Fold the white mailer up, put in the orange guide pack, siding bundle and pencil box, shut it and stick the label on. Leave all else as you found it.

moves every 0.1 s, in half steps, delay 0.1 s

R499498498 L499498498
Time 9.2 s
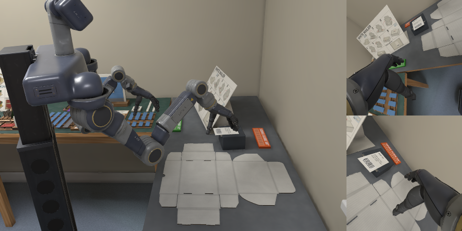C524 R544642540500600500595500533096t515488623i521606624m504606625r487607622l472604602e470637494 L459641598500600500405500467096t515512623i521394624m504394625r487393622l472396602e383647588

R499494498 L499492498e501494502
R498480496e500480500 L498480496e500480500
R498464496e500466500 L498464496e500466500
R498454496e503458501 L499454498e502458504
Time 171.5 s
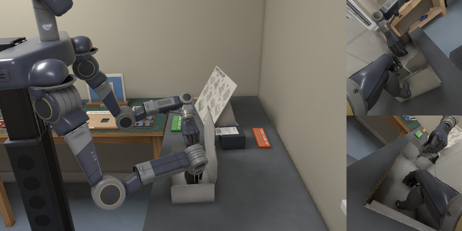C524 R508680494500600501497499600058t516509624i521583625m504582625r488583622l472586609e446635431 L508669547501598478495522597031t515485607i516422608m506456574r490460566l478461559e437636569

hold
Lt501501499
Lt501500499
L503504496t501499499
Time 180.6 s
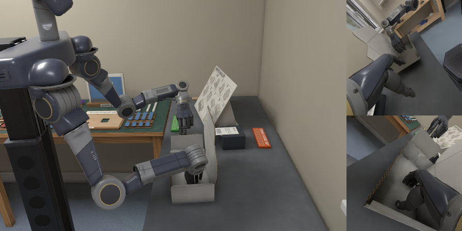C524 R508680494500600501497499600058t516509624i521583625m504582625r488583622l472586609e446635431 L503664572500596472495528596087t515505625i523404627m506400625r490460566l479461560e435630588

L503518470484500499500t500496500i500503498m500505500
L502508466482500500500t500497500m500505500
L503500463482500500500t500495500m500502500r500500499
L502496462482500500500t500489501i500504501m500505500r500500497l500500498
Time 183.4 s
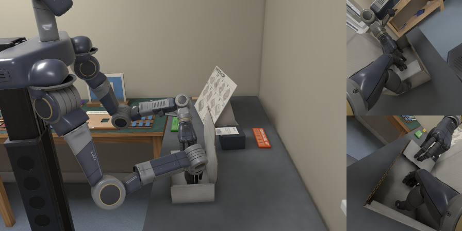C524 R508680494501600501497499600058t516509624i521583625m504582625r488583622l472586609e446635431 L504667532501599488495512599043t515482624i523424625m506423625r490459560l478459554e433637574

L501514497522500500500t500493500i500503500m500503500
L502516499523500502500m500503500
L503514501519500502500t500493499i500503500m500504500
L502512504514500502500t500491499i500504500m500504500
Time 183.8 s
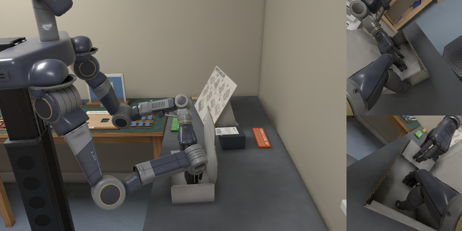C524 R508680494501600501497499600058t516509624i521583625m504582625r488583622l472586609e446635431 L504669533500600503494497600038t515479624i523427625m506426625r490459561l479460555e435636574

L502510504509500500500t500491498i500504499m500505499r500500499
L502510504504500500500t500491498i500505499m500506498r500499499l500500499
L500508504t500490498i499505499m500507498
L500506504498500501500t500491498i499505499r499499499
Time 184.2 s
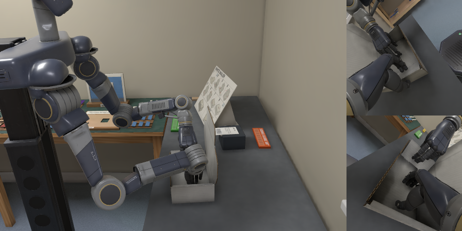C524 R508680494501600501497499600058t516509624i521583625m504582625r488583622l472586609e446635431 L504671534500600509494491599028t514474623i524431624m506430624r490459560l479460554e435636574

L503506505494502501500t501490498i499505499m500505499r499500498l500499499
L503506505489500501500t502490498i500505499m500505499r500500498
L503504505485500501500t501490498i500505499m500505499l500499499
L503504507482500500500t501489498i500506499m499507499r500499499l500500499
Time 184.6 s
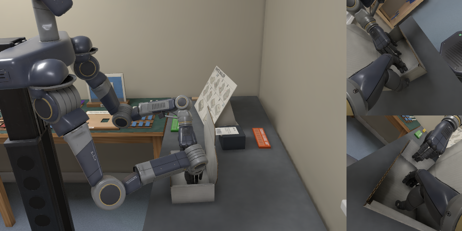C524 R508680494501600501497499600058t516509624i521583625m504582625r488583622l472586609e446635431 L504671535500600503494497600021t514469622i523433624m507433624r490458558l478459553e434636574

L502506508484500499500t501488497i499508499m499508498r500499499l500500499
L501510506487500500500i499509498m499509497r500499498l500500499
L503514505490500502500t501489497i499510497m500510496
L502516504495500503500i499510497l500499499
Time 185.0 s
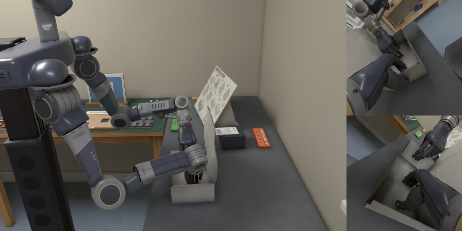C524 R508680494501600501497499600058t516509624i521583625m504582625r488583622l472586609e446635431 L504671536501600492495508600017t514466622i523434625m506434624r490457557l478459552e432637574

L502520504
L502522504503500501500m499509497
L502526504
L502530504504500503500t502487496i499507498m499507498
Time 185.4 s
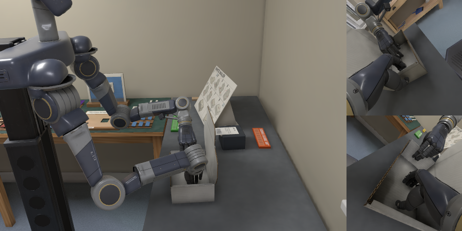C524 R508680493501600501498499600058t516510624i521583625m504582625r488583622l472586609e446635431 L504672536501600491495509599015t514466622i523436624m506435624r490456555l478458551e432637574

L502534504504498503500
L502536504504498505500
L502540504
L502544504503498505500
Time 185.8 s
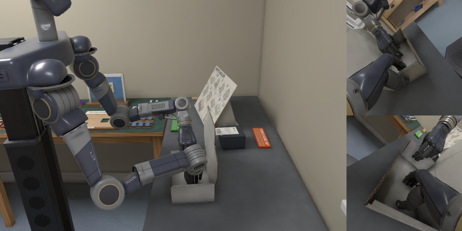C524 R508680493501600501498499600058t515510624i521583625m504582625r488583622l472586609e446635431 L504673536503600493495507600014t515466622i523437624m506437623r490456555l478458551e432637574

L500546504503498505500
L500546504502498508500
hold
Li500504500
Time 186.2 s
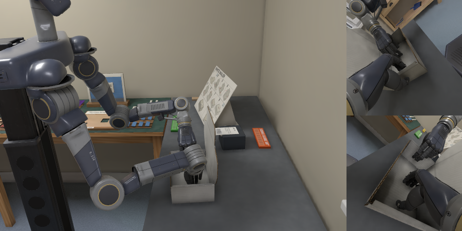C524 R508680493501600501498499600058t515510624i520584625m504582625r488583622l472586609e446635431 L504673536504600496496505600013t515466622i523439623m506438623r490457554l478458551e432637574

hold
hold
Li499503499
hold
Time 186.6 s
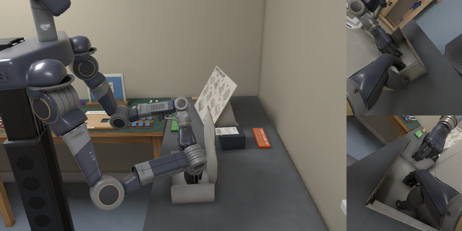C524 R508680493501600501498499600058t515510624i520584625m504582625r488583622l472586609e446635431 L504673536505600496496504600012t515467623i523440624m506439623r490457554l478458551e432637574

hold
L500536504t502482494i499505498m500504498
L500528504501496511500t504470486i499511495m500511495
L500524504t505466483i498513495m500513494
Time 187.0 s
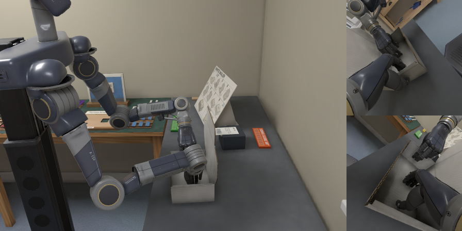C524 R508680493501600501498499600058t515510624i521584625m504582625r488583622l472586609e446635431 L504673536504600496496504600011t515466623i523440623m506440623r490457554l478458551e432637574

L500522504t505464482i498515494m499514494
L499520503497498508500
hold
Lm500513493
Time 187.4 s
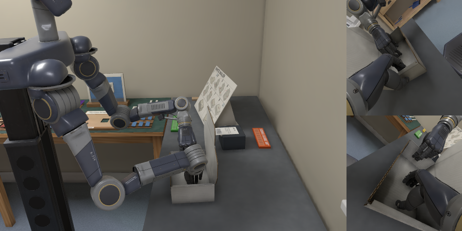C524 R508680493501600501498499600058t516510624i521583625m504582625r488583622l472586609e446635431 L504673536503600498496502600008t515465623i522442623m505441623r490456555l478458551e432637574

L501522502
L501528502
L501532502
L501538502
L499542503t504473488i499510496m499510495
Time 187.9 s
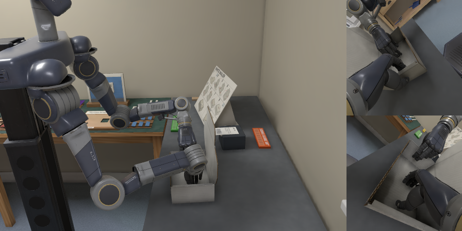C524 R508680493501600501498499600058t515510624i521583625m504582625r488583622l472586609e446635431 L504673536504600498496502600008t515465623i522442623m506442623r490456555l478458551e432637574

L499544503t501490497i500503499m500503499
Lt500499500i499500500m500500501
L500544504498496510500i499500500m501500500r500500501
L499544507m500499500
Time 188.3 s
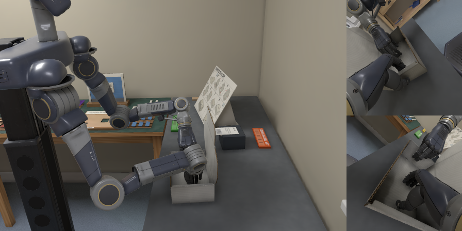C524 R508680493501600501498499600058t515510624i521584625m504582625r488583622l472586609e446635431 L504674535504600498496502600011t515468624i522442623m506442623r490457554l478458551e432637574

L499542507500498509500t500498500i502494502m500497502r500503512l501503509
Lt501490498i501498501m499501501r500503512l501503507
Lt502480494i500504499m499506498r500501509l501501503
Lt503474490i499509497m499510495r499500506l501499498
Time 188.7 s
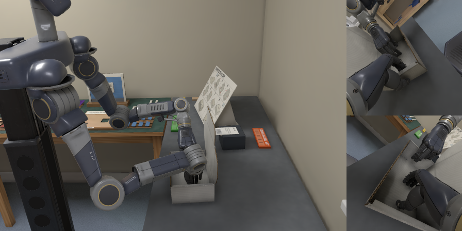C524 R508680493501600501498499600058t515510624i521584625m504582625r488583622l472586609e446635431 L504674536505600498496502600013t515468624i523440624m506440625r490458554l478461557e432637574

Lt502478492i499506498m500509496r499499504
Lt502481494i499504499m500507497r500499503l501499498
Lt502484495i500502499m500505498r500500502l500500498
Lt501486496i500501500m500504499r500500502l500500498
Lt501490497m500502499r500500502
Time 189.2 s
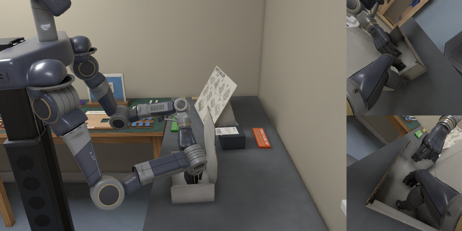C524 R508680493501600501498499600058t515511624i521584625m504582625r488583622l472586609e446635431 L504674535505600499496501600012t515469624i523441624m506441624r490457554l478460554e432637574

Lt500496499i499500500m500501500r500500501l501500500
Lt500501500i500499500m500499500l501500501
Lt500501500i500498500m500498500
Lt500501500i500498500m500497500l500500501
